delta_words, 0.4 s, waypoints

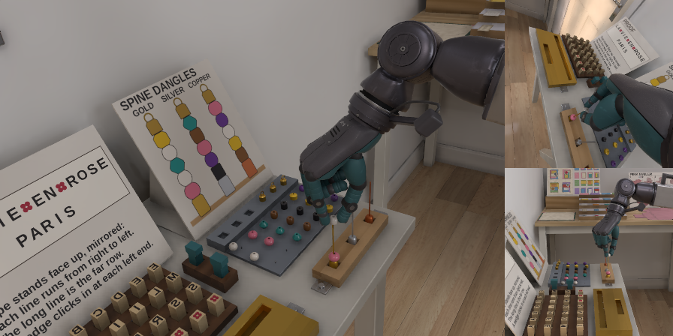R 71 394 515, 4 100 -5, -99 4 -9, 0, tips 15 38 122, 16 62 122, 7 34 77, -8 29 69, -17 31 62. Base. Camera 1300, -5 51 86, 99 11 0

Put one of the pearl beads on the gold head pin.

R left 2 down 14 tipright 1t501506498i501495499m500500501r499500500l501500501 B500500500
